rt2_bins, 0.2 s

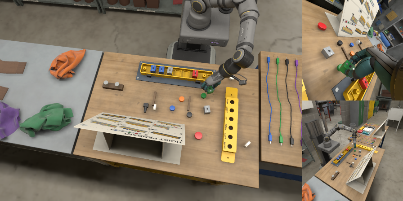R 561 80 89, 0 0 -100, 40 -92 0, 20, tips 13 23 104, 20 55 105, 6 56 105. Base. Camera 1037 -60 1035, -37 -12 -92, -16 98 -7

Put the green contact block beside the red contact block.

0 128 128 120 128 128 128 237 128 128 128 128 128 128 128 128 128 128 128 128
